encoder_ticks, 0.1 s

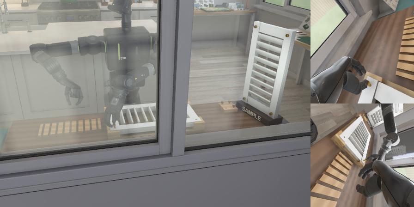R joints 68 85 -63 106 112 -54 -73, 454 -381 944, 41 -10 -91, 22 97 0, 23, tips 15 28 125, 24 65 125, 6 66 126, -10 40 66, -22 39 59. L joints 86 -15 -89 40 74 -49 15, 595 -200 874, 0 -1 -100, -73 68 -1, 19, tips 16 -31 123, 24 -65 125, 7 -65 125, -10 -40 66, -21 -39 60. Torso joints 255. Base. Camera 1936 -357 1653, -86 25 -45, 27 96 1
2820,3019,1331,3250,3318,1437,1214,23,15,28,125,24,65,125,6,66,126,-10,40,66,-22,39,59,3031,1881,1032,2499,2895,1488,2219,19,16,-31,123,24,-65,125,7,-65,125,-10,-40,66,-21,-39,60,255,0,0,2048

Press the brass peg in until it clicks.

2821,3016,1331,3242,3322,1433,1209,23,14,27,125,24,66,125,6,66,126,-10,40,66,-21,39,59,3004,1867,1025,2466,2888,1509,2201,23,15,-27,125,24,-65,125,7,-66,125,-10,-41,66,-21,-39,60,254,0,0,2048
